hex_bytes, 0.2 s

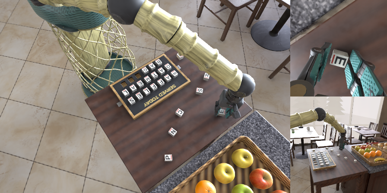R 319 866 367, 0 100 0, -97 0 24, 40. Base. Camera 1768, -4 89 46, 100 4 0

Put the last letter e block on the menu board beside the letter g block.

7FF7FE81A7FF7FF80FC91800800800
